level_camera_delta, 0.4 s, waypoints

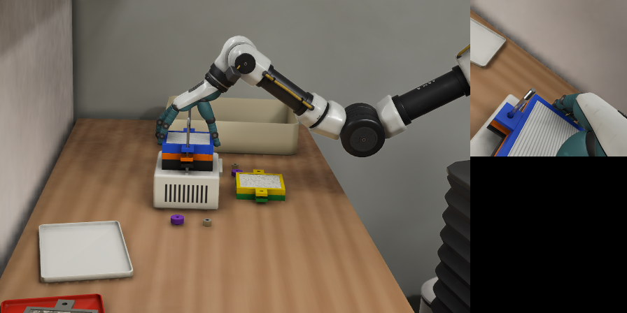R -79 490 1661, 0 100 -2, -100 0 -5, 96, tips 15 -14 122, 21 109 122, 4 108 124, -13 108 121, -28 101 104. Base. Camera 623, 1 30 95, 100 -5 0

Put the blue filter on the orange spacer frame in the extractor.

R500493500t500491496i500511493m500511494r500509494l500508495 B500500500
